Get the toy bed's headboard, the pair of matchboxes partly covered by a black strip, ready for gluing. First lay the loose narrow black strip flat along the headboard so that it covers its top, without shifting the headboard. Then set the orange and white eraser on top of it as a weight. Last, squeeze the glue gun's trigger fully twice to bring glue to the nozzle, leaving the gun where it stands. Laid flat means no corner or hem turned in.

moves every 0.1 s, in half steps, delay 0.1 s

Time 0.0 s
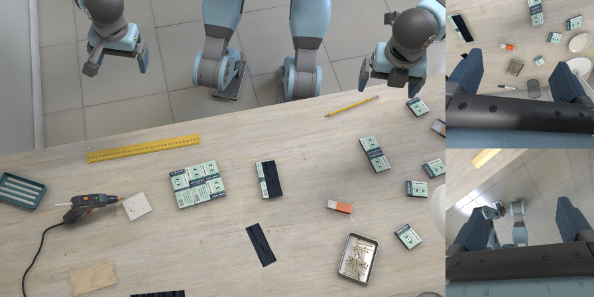C563 R437726425500600500401500517094e381692507 L581721404500600500599500483094e659690466

hold
R500504500 L500504500
R500512500e500512500 L500512500e500512500
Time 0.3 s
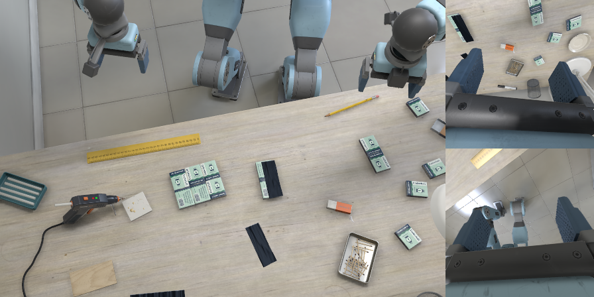C563 R437726425500600500401500517094e381692507 L581721404500600500599500483094e659690466

R500524500e500526500 L500524500e500526500
R500536500e500536500 L500536500e500536500
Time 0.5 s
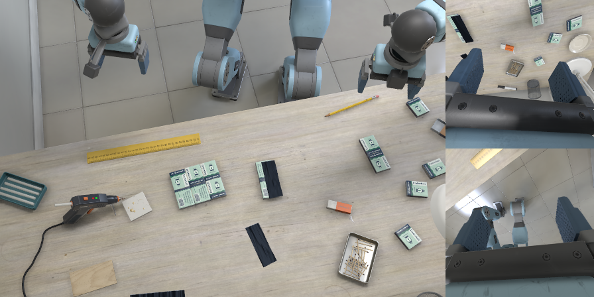C563 R437729425500600500401500517094e381695507 L581724405500600500599500483094e659693466

R500546500e500542500 L500544500e500542500
R500554500e498548500 L500554500e502548500
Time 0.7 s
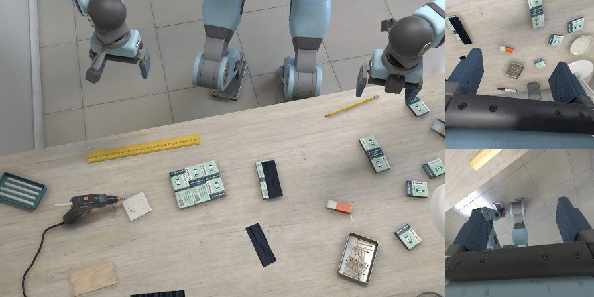C563 R437734425500600500401500517094e381699507 L581729405500600500599500483094e659697466

R500544500e500542500 L500546500e500542500
R500540500e500540500 L500540500e500540500
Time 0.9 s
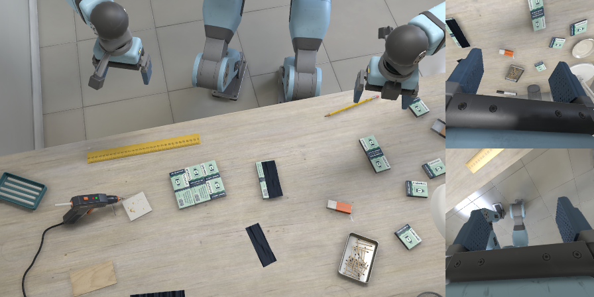C563 R437739425500600500401500517094e381704507 L581735404500600500599500483094e660702466

R500540500e500540500 L500540500e500540500
R500538500e500538500 L500538500e500538500
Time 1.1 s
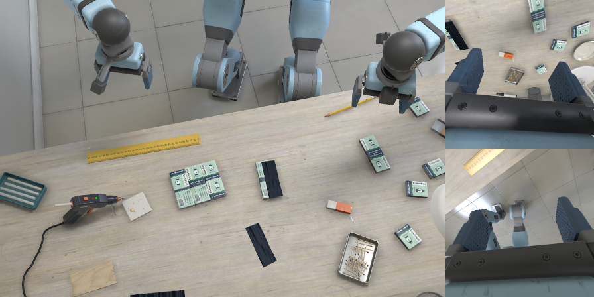C563 R437744425500600500401500517094e381709507 L581739405500600500599500483094e660707466

R500538498e500538500 L500538500e500538500
R500536500e500538500 L500536500e500538500
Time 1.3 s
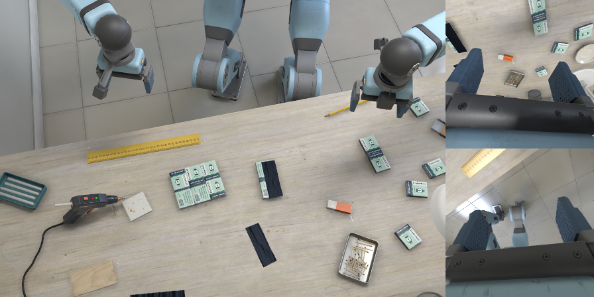C563 R437748425500600500401500517094e381713507 L581743405500600500599500483094e660711466

R500538500e500538500 L500538500e500538500
R500536500e500536500 L500536500e500536500
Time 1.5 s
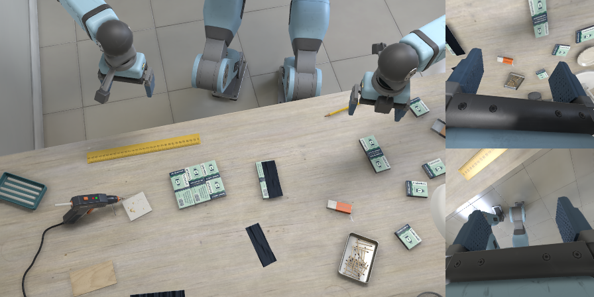C563 R437752425500600500401500517094e381717507 L581748405500600500599500483094e660715466

R500536500e500536500 L500536500e500536500
R500536500e500536500 L500536500e500536500
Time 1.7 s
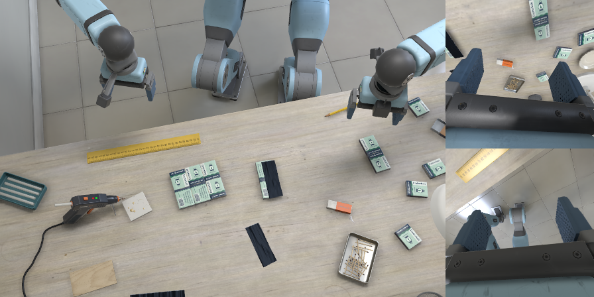C563 R437756425500600500401500517094e381721507 L581752405500600500599500483094e660719466

R500536500e500536500 L500536500e500536500
R500534500e500536500 L500534500e500536500
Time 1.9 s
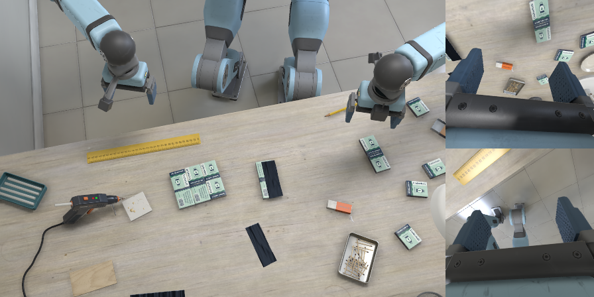C563 R437760425500600500401500517094e381725507 L581756405500600500599500483094e660723466

R500534500e500536500 L500534500e500536500
R500534500e500536500 L500534500e500536500
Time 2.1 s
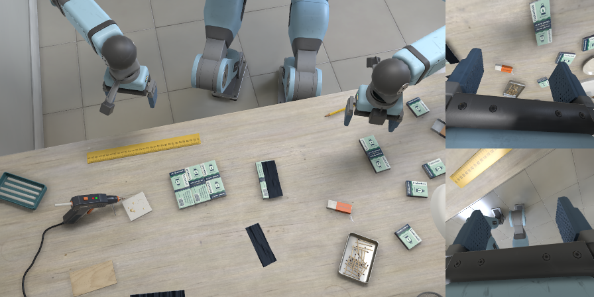C563 R437764425500600500401500517094e381729507 L581760405500600500599500483094e660727466

R500530500e500532500 L500528500e498532500
R500518500e502524500 L500518500e498524500
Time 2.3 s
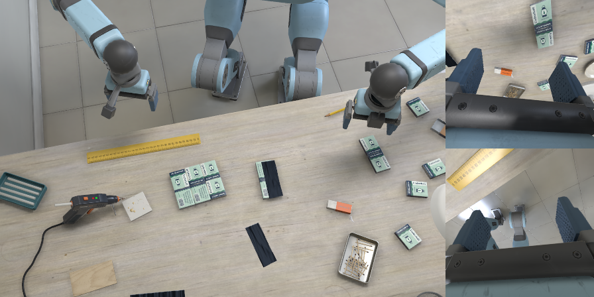C563 R437768425500600500401500517094e381733507 L581763405500600500599500483094e659731466

hold
hold
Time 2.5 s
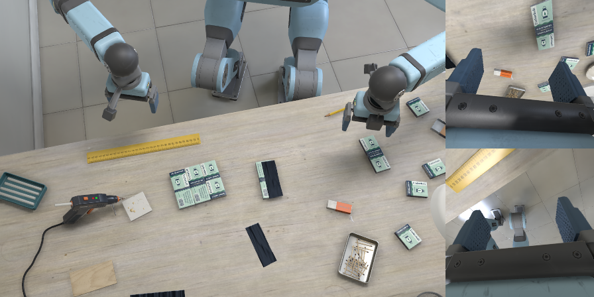C563 R437768425500600500401500517094e381735507 L581764404500600500599500483094e659732466

L500500500
hold
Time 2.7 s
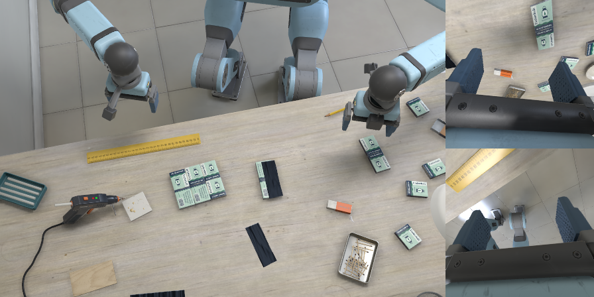C563 R437768425500600500401500517094e381734507 L581763405500600500599500483094e659732466

hold
L493502493500508496500
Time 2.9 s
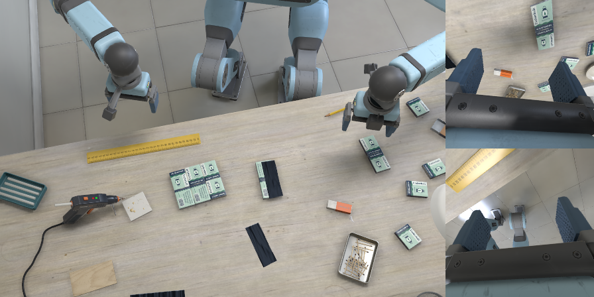C563 R437768425500600500401500517094e381734507 L581764404500600500599500483094e659732466

L483504486497518494500
L470508475495528490500
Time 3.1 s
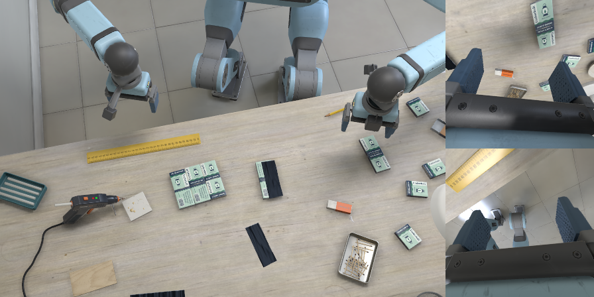C563 R437768425500600500401500517094e381734507 L580764403502600499597498477094e657732464

L463508465493538485500
L452510458494548480500
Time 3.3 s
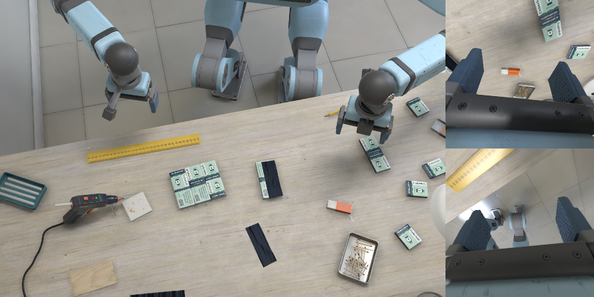C563 R437768425500600500401500517094e381734507 L576765399508600496593491463094e651731461

L445512451494554478500e427486467
L443514449494558476500e423486469
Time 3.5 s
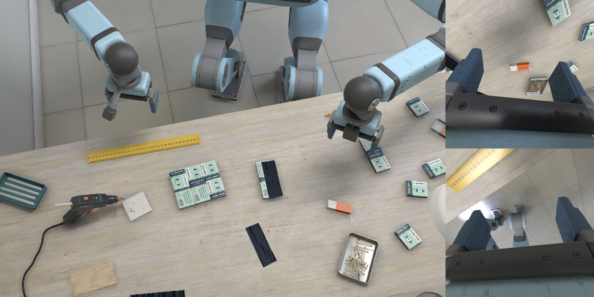C563 R437768425500600500401500517094e381734507 L570766394514599492582484445094e643730457

L445512449494558474500e423490473
L445514451494558474500e423492475
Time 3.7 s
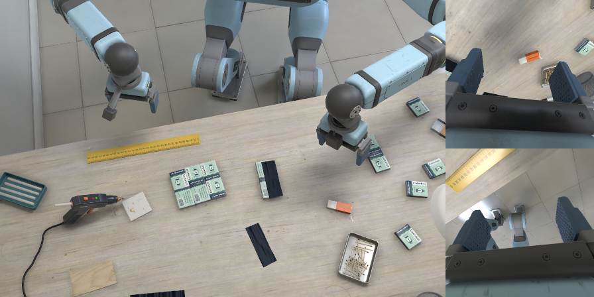C563 R437768425500600500401500517094e381735507 L564768388521597486566475429094e634729454

L445514451495558472500e424492479
L445512451495556472500e424492483
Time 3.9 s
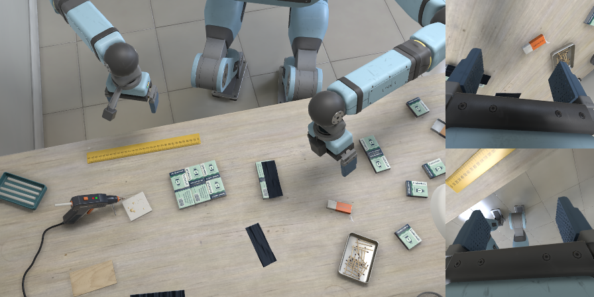C563 R437768425500600500401500517094e381734507 L558769383528594479546468417094e626728451

L445514451495556470500
L447514451497554468500
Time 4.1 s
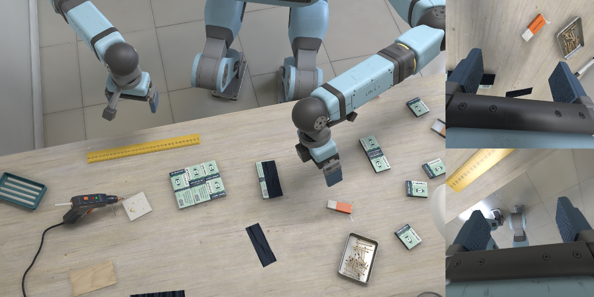C563 R437768425500600500401500517094e381735507 L552771377533590472523463410094e617728450

L447514451497554468500
L447516453497554468500
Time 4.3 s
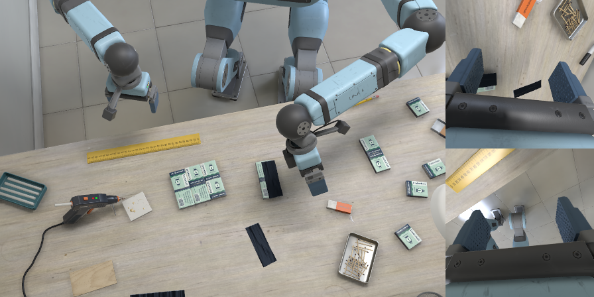C563 R437768425500600500401500517094e381734507 L546772372537586464500461408094e609728448

L447516453497554466500
L447516451499554464500e428506499
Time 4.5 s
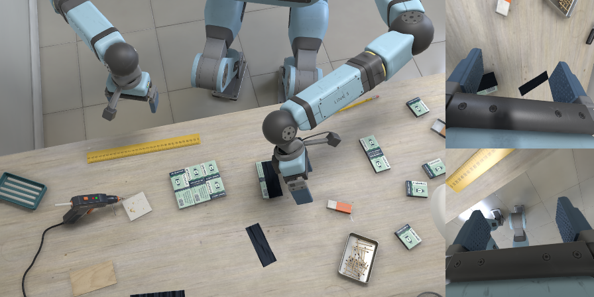C563 R437768425500600500401500517094e381734507 L540774367539581456476463410094e601729448

L447516453499552464500e430508500
L445516453497552464500e434514502
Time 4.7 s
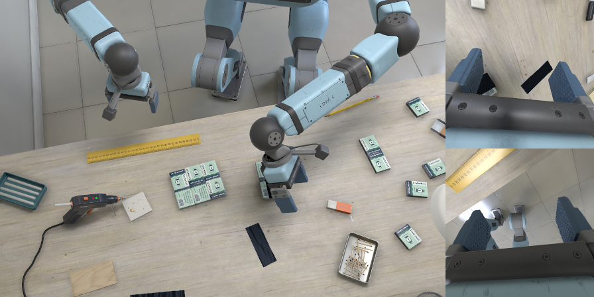C563 R437768425500600500401500517094e381734507 L534776361541575448454468417094e593730448

L447518453499550464500e434518504
L447518453499550462500
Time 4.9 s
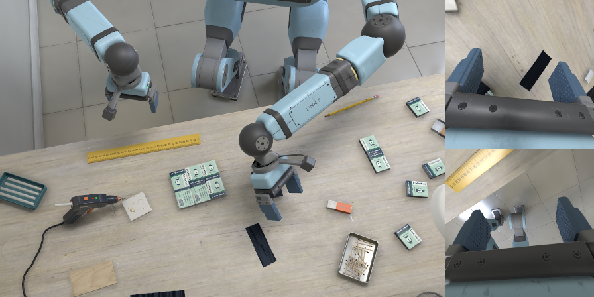C563 R437768425500600500401500517094e381735507 L528777356540569440435475428094e585732448

L446516455497548462500
L452516460497542466500
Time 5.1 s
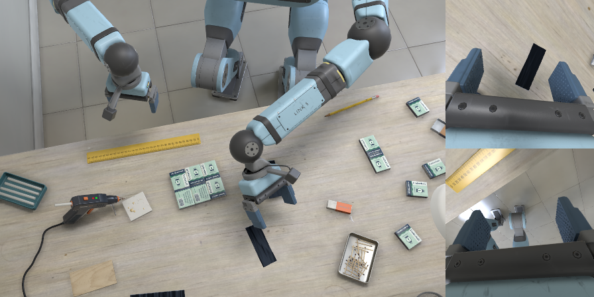C563 R437768425500600500401500517094e381734507 L522779351538563432420486442094e578735449

L461514465497534472500
L474510476498524480500
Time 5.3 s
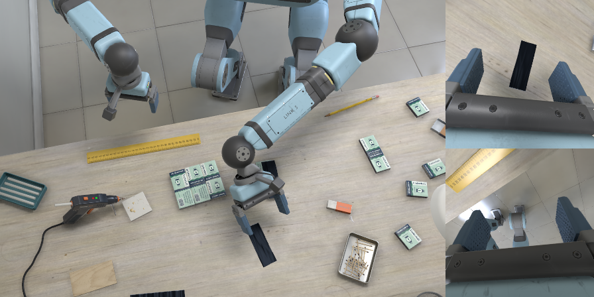C563 R437768425500600500401500517094e381734507 L518781347535558427412495453094e573739450

L483506486499516488500
L493502491499510494500
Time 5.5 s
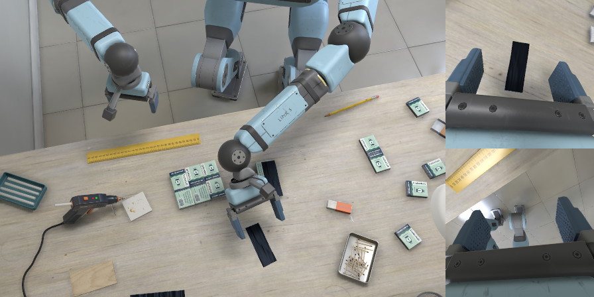C563 R437768425500600500401500517094e381734507 L515781346534556425409499459094e570740450

hold
L500502500
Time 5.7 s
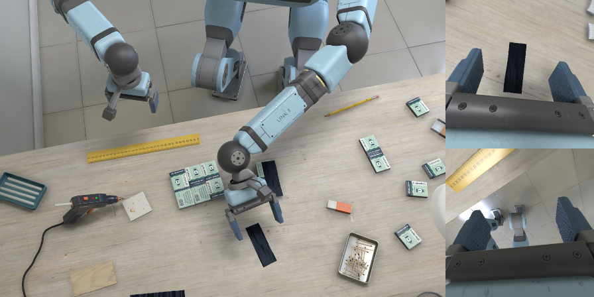C563 R437768425500600500401500517094e381734507 L515781345533556424408501461094e570740450

hold
L500500500
hold
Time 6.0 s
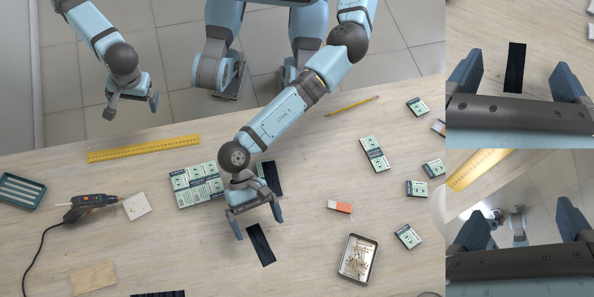C563 R437768425500600500401500517094e381734507 L515782345533556424408500461094e570740450

L503508494500500500482
L506522483
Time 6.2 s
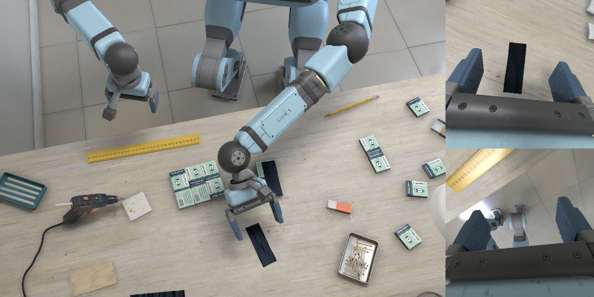C563 R437768425500600500401500517094e381734507 L516782345533556424408500461094e570741450

L510536475500500500460
L513546471500500500470
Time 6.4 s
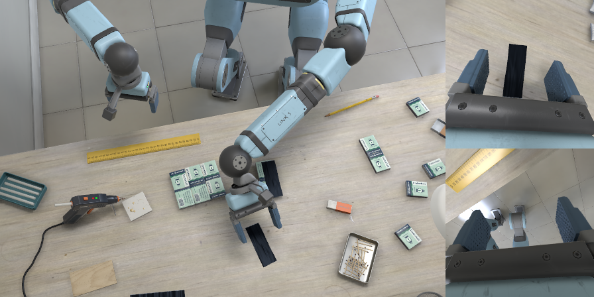C563 R437768425500600500401500517094e381734507 L517786342533556424408500461058e568745450

L512546475
L505542486
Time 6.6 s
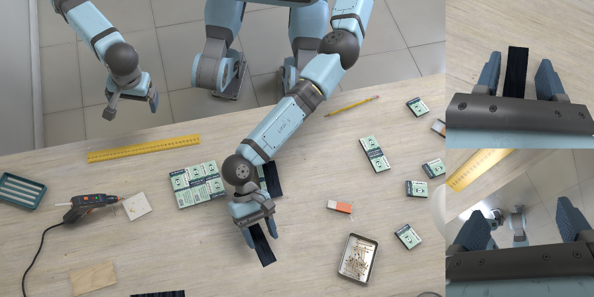C563 R437768425500600500401500517094e381734507 L518791339533556424408500461050e565750451

L500530496
L502518500
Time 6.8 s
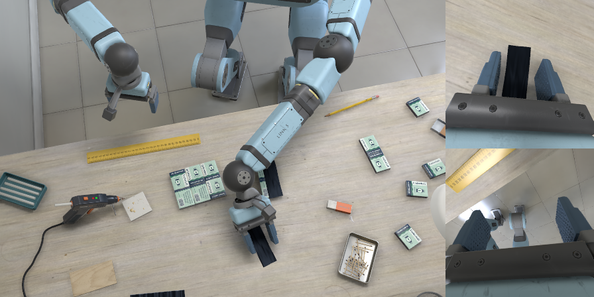C563 R437768425500600500401500517094e381734507 L518795338533556424408500461050e564753452

L502508500
hold
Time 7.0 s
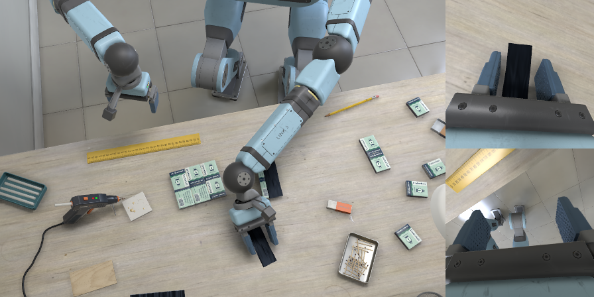C563 R437768425500600500401500517094e381734507 L518795338533556424408500461050e564754452

hold
L500504500500500500480
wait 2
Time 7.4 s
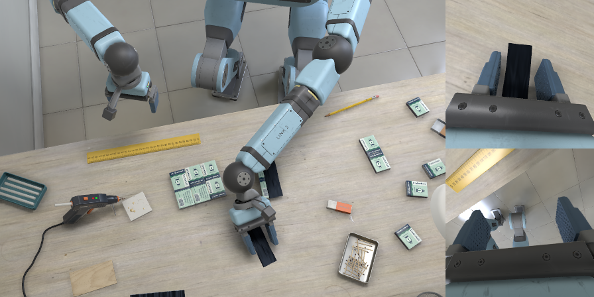C563 R437768425500600500401500517094e381735507 L518795339533556424408500461050e564754452

hold
L500504498500500500497
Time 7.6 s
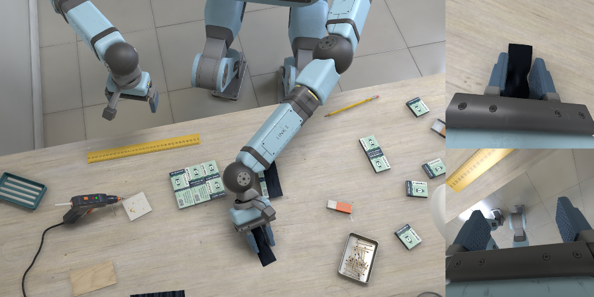C563 R437768425500600500401500517094e381735507 L518795339533556424408500461030e564753452

hold
hold
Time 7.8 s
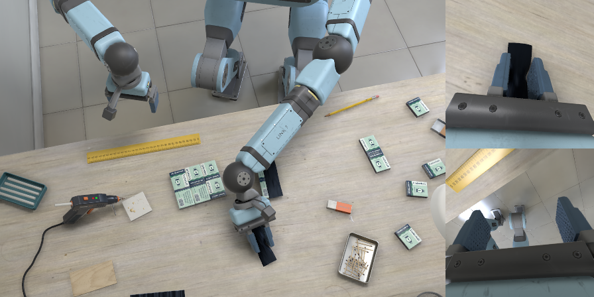C563 R437768425500600500401500517094e381734507 L518795339533555423408500461027e564754452

L502490500
L502476500
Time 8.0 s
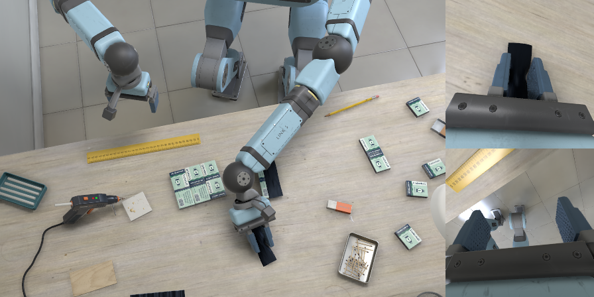C563 R437768425500600500401500517094e381735507 L518795339533556424408500461027e564753451

L501458508e516460495
L501452516500500500503
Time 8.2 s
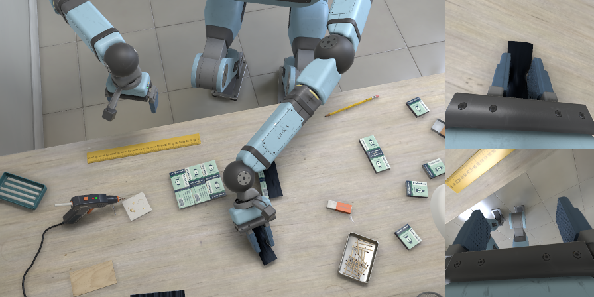C563 R437768425500600500401500517094e381735507 L518792339533556424408500461027e566749451

L503458516
L501472514
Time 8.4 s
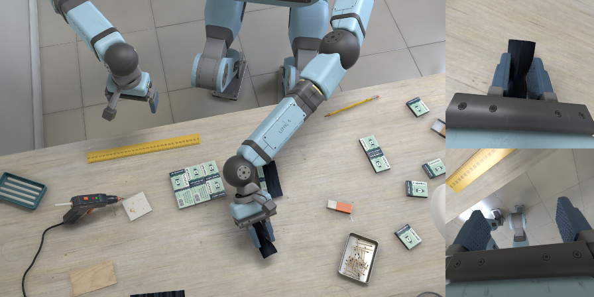C563 R437768425500600500401500517094e381735507 L518786341533555423408500461030e569744450

L501488508500500500497
hold
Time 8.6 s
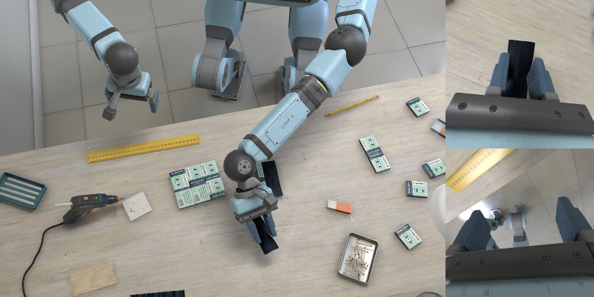C563 R437768425500600500401500517094e381735507 L519784342533556424408500461030e571742450

hold
L500500500
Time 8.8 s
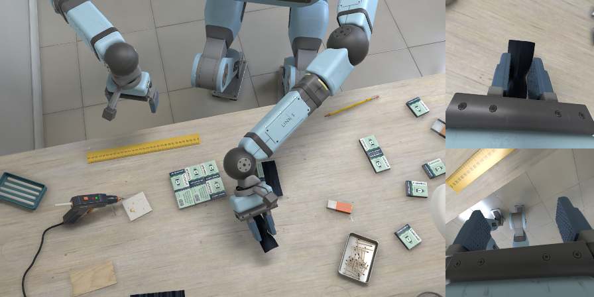C563 R437768425500600500401500517094e381735507 L519784342533555423408500461027e571742450

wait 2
L500500500502500500503
hold
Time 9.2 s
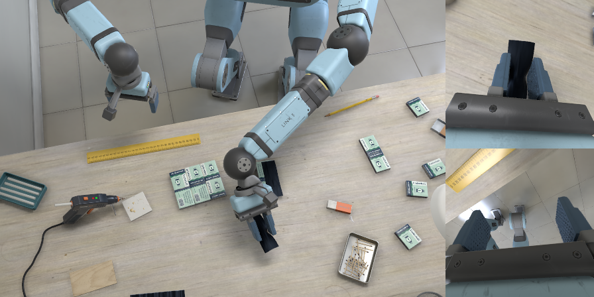C563 R437768425500600500401500517094e381735507 L519784342533556424408500461027e571742450

hold
L500500500500500500497
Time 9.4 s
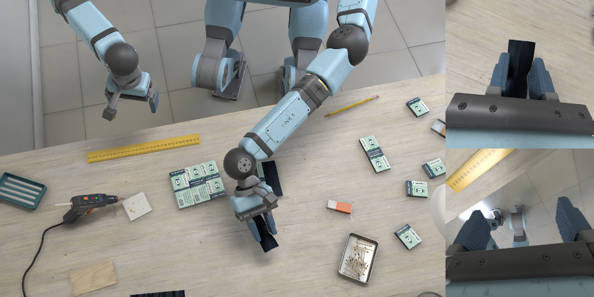C563 R437768425500600500401500517094e381735507 L519784342533556424408501461030e571742450

L500500502
L502500518504502502496
L503498538508506503500
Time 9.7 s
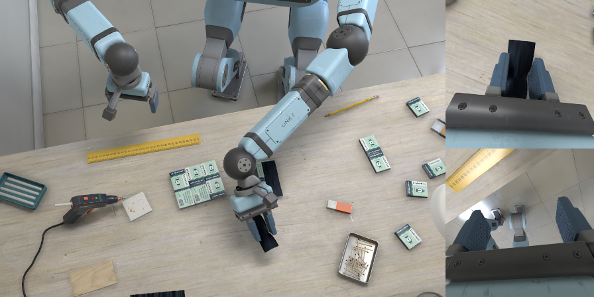C563 R437768425500600500401500517094e381735507 L519784343533556424408501461026e573741449

L508496562514512505503
L507496578521514506500e586446496
